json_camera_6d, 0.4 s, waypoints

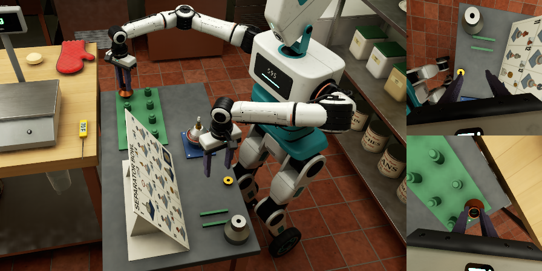R -355 -222 1633, -3 71 70, -85 -39 35, 32. L 48 112 1216, -4 71 70, -88 31 -37, 68. Base. Camera 1953, 4 -71 -70
{"right": {"position": [-0.355, -0.222, 1.633], "rotation": [-0.524, 0.587, -0.617, -0.851, -0.390, 0.352], "gripper": 0.032}, "left": {"position": [0.048, 0.112, 1.216], "rotation": [0.481, 0.626, -0.614, -0.876, 0.313, -0.367], "gripper": 0.068}, "base": [0.000, 0.000, 0.000]}

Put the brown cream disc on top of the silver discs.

{"right": {"position": [-0.325, -0.250, 1.572], "rotation": [-0.524, 0.585, -0.619, -0.851, -0.387, 0.355], "gripper": 0.000}, "left": {"position": [0.048, 0.111, 1.216], "rotation": [0.481, 0.626, -0.613, -0.876, 0.313, -0.367], "gripper": 0.068}, "base": [-0.001, 0.000, 0.000]}
